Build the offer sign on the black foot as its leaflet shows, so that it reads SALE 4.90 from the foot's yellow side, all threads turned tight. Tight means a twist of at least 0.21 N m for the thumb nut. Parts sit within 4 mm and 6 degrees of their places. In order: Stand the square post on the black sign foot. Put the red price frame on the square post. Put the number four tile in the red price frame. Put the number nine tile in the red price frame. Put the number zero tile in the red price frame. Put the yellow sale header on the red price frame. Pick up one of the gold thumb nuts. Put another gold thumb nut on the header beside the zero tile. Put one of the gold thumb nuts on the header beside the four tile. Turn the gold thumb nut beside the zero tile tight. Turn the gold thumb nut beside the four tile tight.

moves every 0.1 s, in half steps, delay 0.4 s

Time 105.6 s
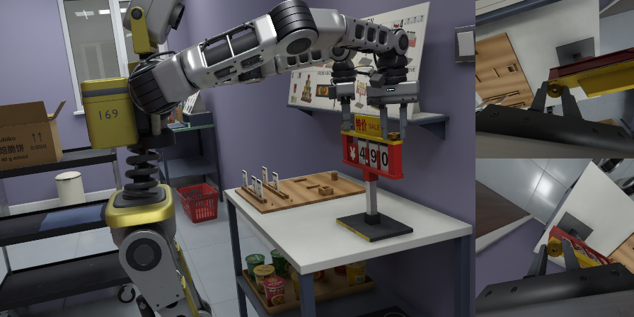C512 R589549504500600500412500547028e529483466 L574549555500600500481500402027e511500590

hold
R501500501499492501500
R500500500499454501500
R500500500500414500500 L501500499500492500500
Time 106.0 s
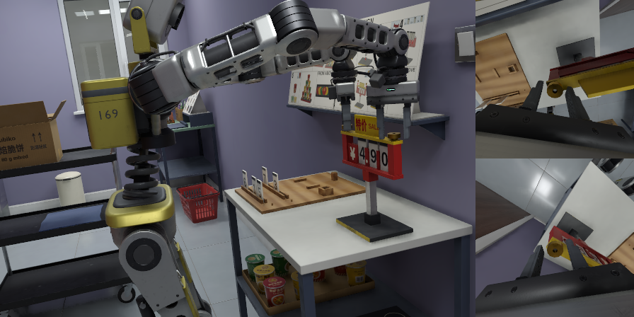C512 R589549503500600500412500547044e529483465 L574549555500600500481500402044e511500590

R500500500501394499500 L501500499500454500500
R500500500500390500500 L500500500500412500500
R500500500500390500500 L500500500500392500500e499496501
R501500501500392500500 L500500500500390500500
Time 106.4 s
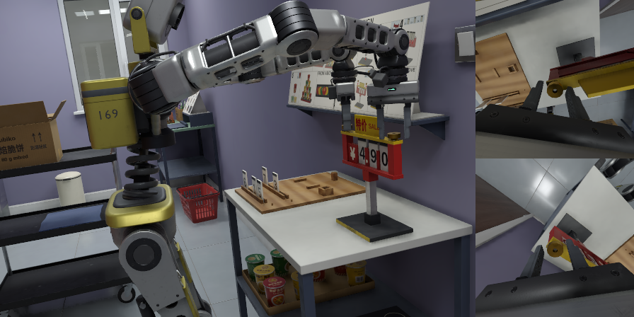C512 R589549503500600499406500534044e529483466 L574549555500600500481500402044e511500590

R501500501500392500500 L500500500500390500500
R500500500500390500500 L500502500500390500500
R500500500500390500500 L500500500500388500500
R500500500500390500500 L499500499500388500500e499496501
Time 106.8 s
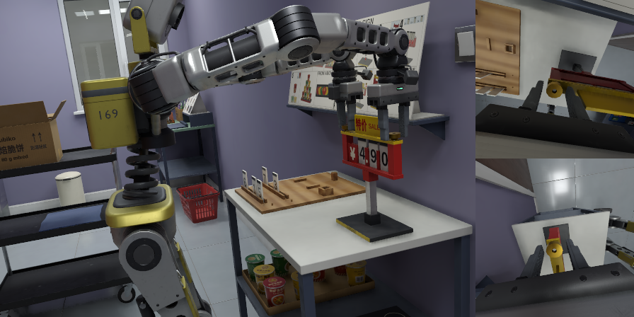C512 R589549504500600500411500455044e530485464 L574549555500600500535500406044e511500589

R500500500500390500500 L500500500500390500500
R500500500500392500500 L501498501500390500500
R500500500500392500500e500500500 L500500500500390500500
R500500500500390500500 L500500500500388500500
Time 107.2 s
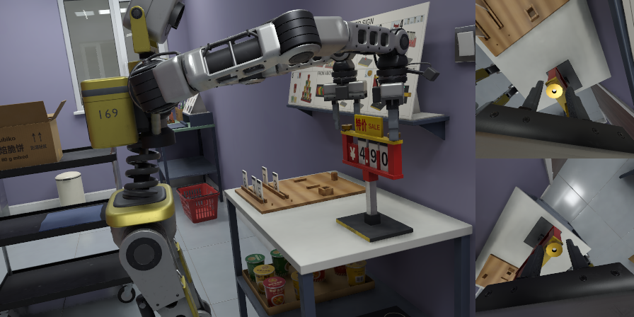C512 R589549504500600500473500404044e530487463 L574549555500600500593500464044e511501589

R500498503500390500500 L500500500500388500500e500496497
R500500500500390500500 L500500500500390500500
R501500499500390500500 L500500500500390500500
R500500500500392500500 L500500500500390500500
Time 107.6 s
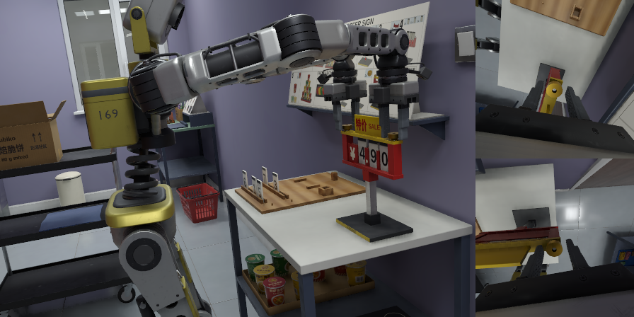C512 R589549504500600500552500414044e530489463 L574549555500600500590500544044e511500589

R499502501500392500500 L500500500500390500500
R500502500500390500500 L500500500499388499500e501496504
R500500500500390500500 L500500500500388500500
R500500500499390501500e499496501 L499500501500390500500
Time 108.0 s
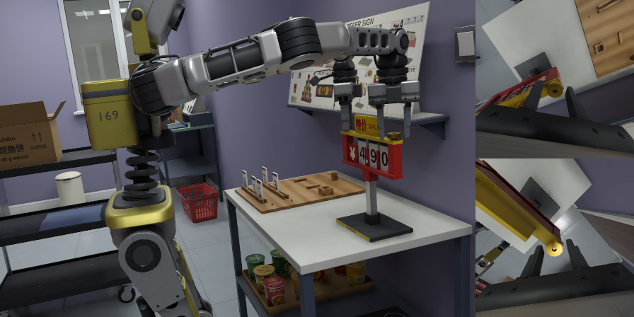C512 R590549504500600500596500471044e530490463 L574549555500600501537499593044e511500589

R500500500499390501500 L499500499500390500500
R500498500500398500500 L500500500500390500500
R500502500500438500500 L500502500500388500500
R500500500500478500500 L500500500500396500500
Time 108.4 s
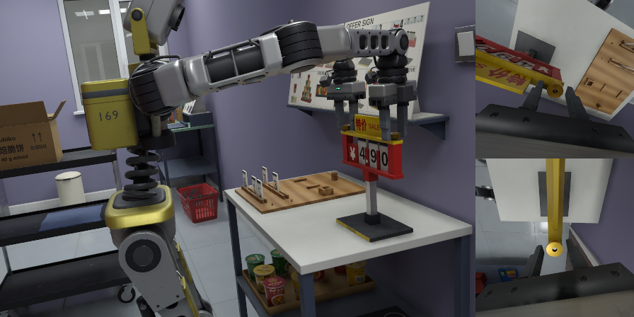C512 R589549504500600500581500559044e530492462 L574549555500600501446499584044e511500589

R500500500 L500500500500436500500
L500500500500478500500
hold
hold
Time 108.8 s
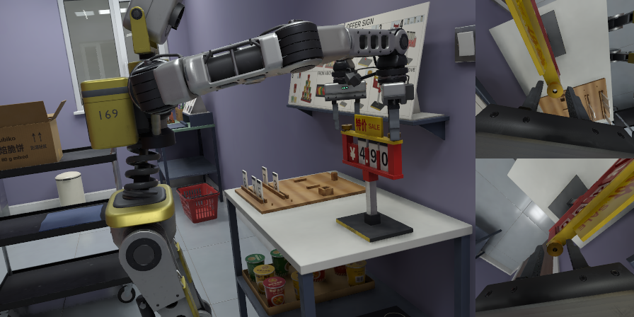C512 R589549504500600500525500597044e531492462 L574549554500600500401500517044e511501589

R500500500500500500460 L500500500500500500460
R500500500500500500460 L500500500500500500460
R500500500500500500461 L500500500500500500460
L500500500500500500490
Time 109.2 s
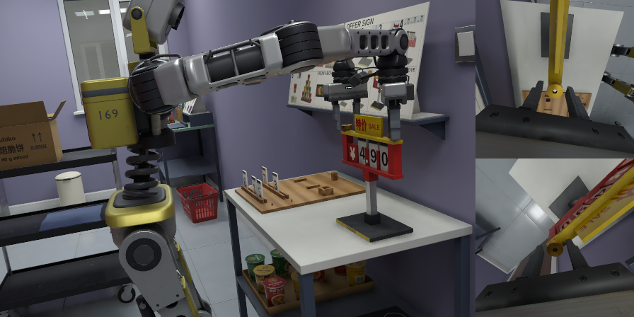C512 R589549504500600500524500597044e531492462 L574549555499600500401500488044e511501589

L500500500500526500490
L500500500500570500490
R500500500500526500500 L500500500500600500500e497494505
R500500500500570500500 L500500500499610499500
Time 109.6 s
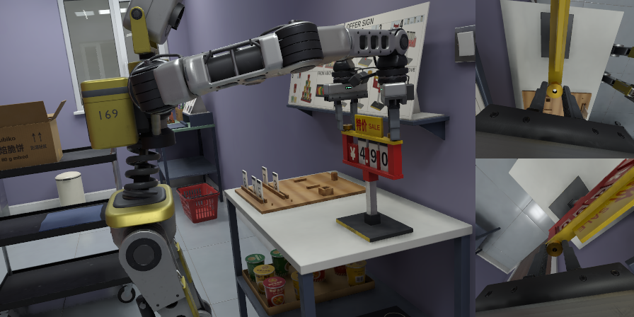C512 R589549504500600500524500597029e531492462 L574549555499600500401499488029e511501589

R500500500500598500500 L500500500499610499500
R500500500500608500500 L500500500500610500500
R500500500500610500500 L500500500500612500500
R500500500500610500500 L500500500500612500500
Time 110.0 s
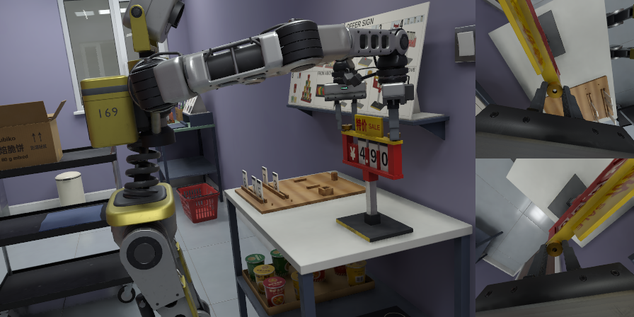C512 R589549504500600500531500595029e531491462 L574549555500600500405499532029e511501589

R500500500500610500500 L499500501500610500500e499494501
R500500500500610500500e497498503 L500500500500610500500
R500500500500610500500 L501498501500610500500
R501500499500610500500 L501500501500612500500
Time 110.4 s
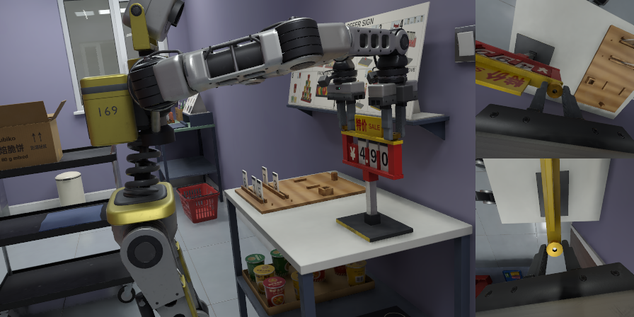C512 R589549504500600500593500536029e531490462 L574549554500600500470500595029e511501589

R500500500499610499500 L499500501500612500500
R500500500499610499500 L500500503500610500500
R501500499500610500500 L501500501500610500500
R500500497499610499500 L500500500500612500500
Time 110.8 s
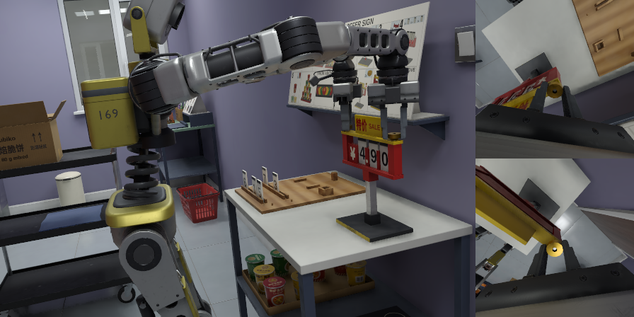C512 R589549504499600500590501456029e530490463 L574549555500600500551500586029e511500589

R500500497499610499500e497486503 L500500500500612500500e500494500
R501500499500610500500 L500500503500610500500
R501500499500610500500 L501500501501610501500
R500500497499610499500 L501500501501610499500
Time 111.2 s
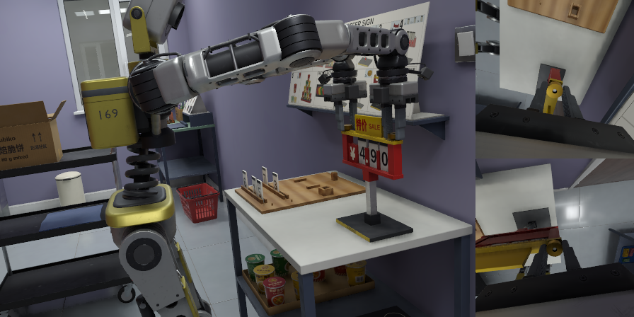C512 R589549504500600500528500404029e530489463 L574549555500600500598500520029e511501589

R500500497499610499500 L499500501501610499500
R501500499500610500500 L500500503500612500500
R501500499500612500500 L501500501500612500500e502494496
R501500499500612500500e498488507 L500500500500610500500
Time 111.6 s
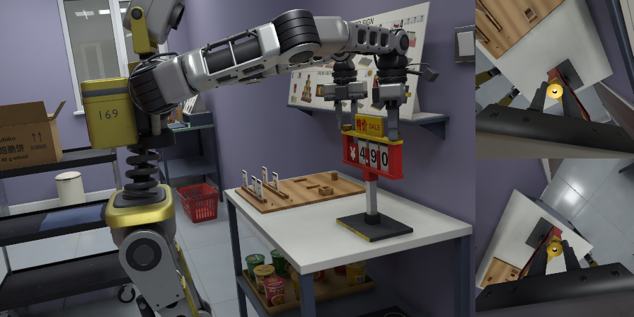C512 R589549504500600500448500414029e530487464 L574549555500600500581500441029e511500589

R501500499500610500500 L500500500500584500500
R501500499500610500500 L501500501500542500500
R499500499500586500500
R499500499500540500500
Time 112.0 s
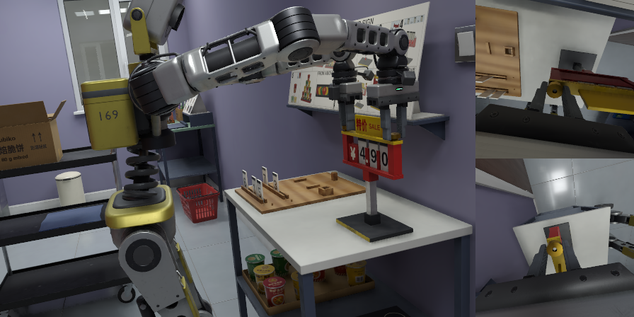C512 R589549504500600500404500471029e530486464 L574549555500600500520500402029e511500589

R500500500500510500500
hold
hold
hold
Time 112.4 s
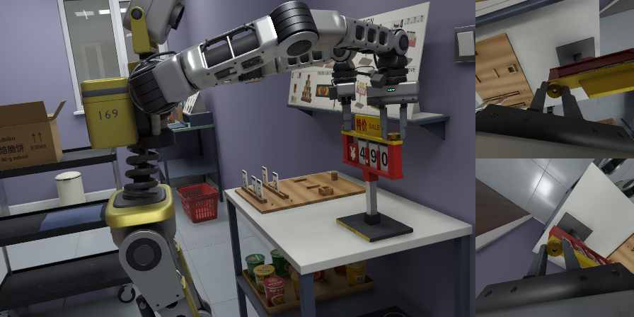C512 R589549504500600500412500548029e529483465 L574549555500600500481500402029e511500589

R501500499500500500515 L500500500501500499515
hold
L500500500500500500500
hold
R499500501500476500500 L499500499500476500500
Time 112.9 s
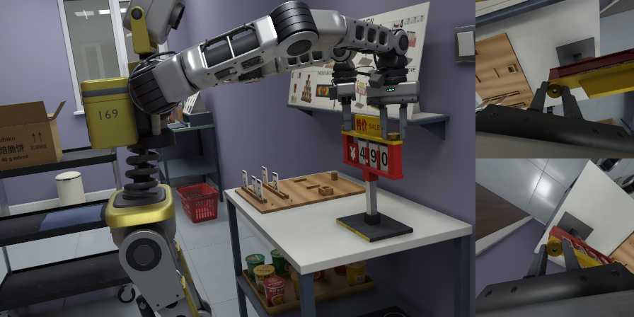C512 R589549504500600500413500549032e529483465 L574549555500600500481500402032e511500589

R499500501500436500500 L499500499500434500500
R500500500500408500500 L500500500500404500500
R500500500500400500500 L500500500500394500500
R500500500500398500500 L500500500500394500500
R500500500500398500500 L500500500500394500500
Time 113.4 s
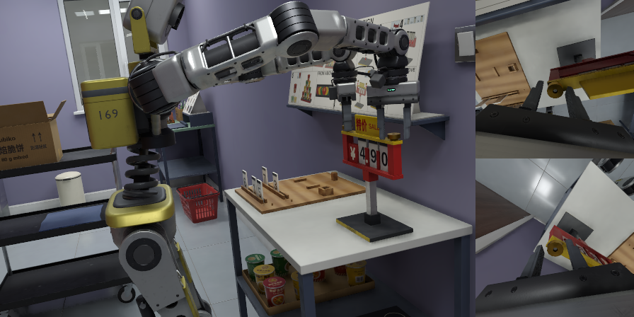C512 R589549504500600500410500543044e529483465 L574549555500600501488501401044e511500589

R500500500499398499500 L500500500500394500500e499496501
R500500500500398500500 L500500500500394500500
R500500500500398500500 L500500500500394500500
R500500500500398500500 L500502500500394500500
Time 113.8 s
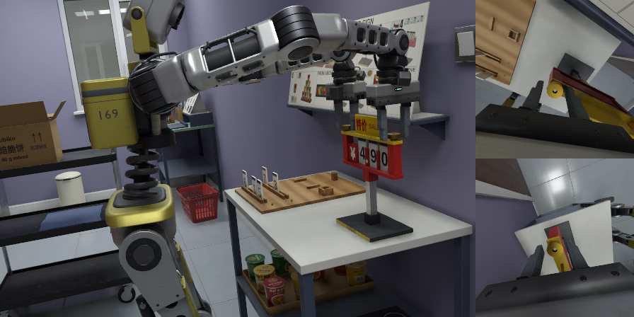C512 R589549504500600500404500472044e530486464 L574549555500600501560501420044e511500589

R501500499500398500500 L501500499500394500500
R500500500500398500500 L500500500500394500500e499494501
R500500500500400500500 L499500499500394500500
R500500500500400500500e499498501 L500498500500394500500
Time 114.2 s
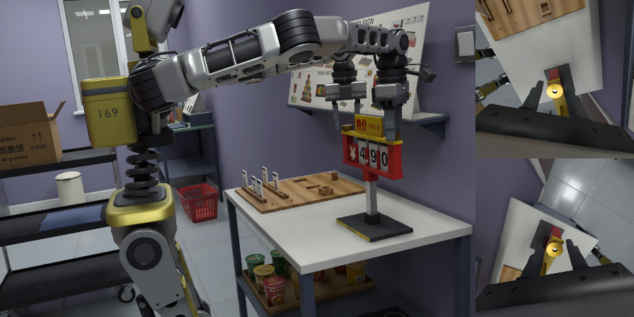C512 R589549504500600500451500413044e530487463 L574549555500600500599500487044e511500589

R500500500500398500500 L500500500500394500500
R500500500500398500500 L500500500500394500500
R500500500500398500500 L500500500500396500500
R500500500500398500500 L500500500500394500500e501496499
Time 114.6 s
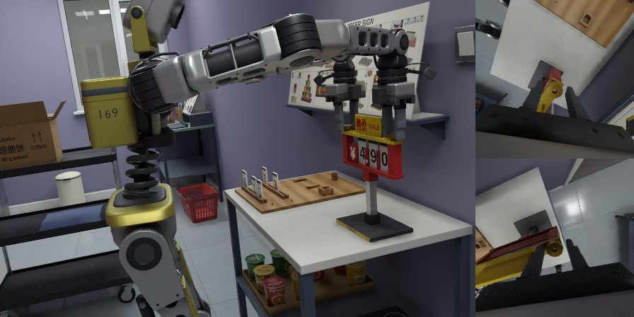C512 R589549504500600500525500403044e530489463 L574549555500600500578500562044e511500589

R500500500500398500500 L500500500500394500500
R500500500500398500500 L500500500500394500500
R500500500500398500500 L500500500500394500500
R500502500500398500500 L500500500500394500500
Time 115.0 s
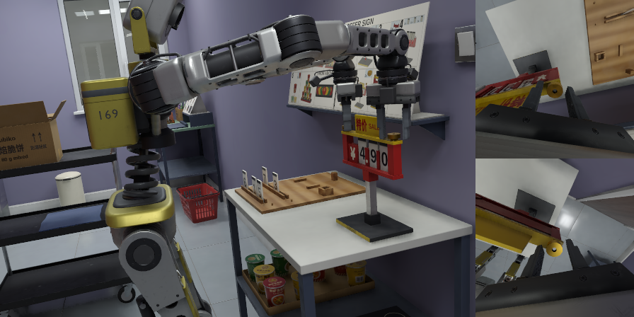C512 R589549504500600500585500448044e530489463 L574549555500600500510500599044e511501589

R500500500500422500500 L499500501500418500500e501496501
R500500500500462500500e501496501 L500500500500460500500
hold
hold
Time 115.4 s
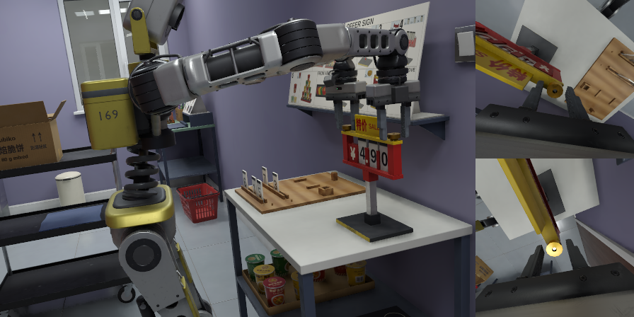C512 R589549504500600500598500522044e530491462 L574549555500600500436500577044e511501589

hold
hold
R500500500500500500460 L499500501500500500460
R500500500500500500460 L499500501500500500460
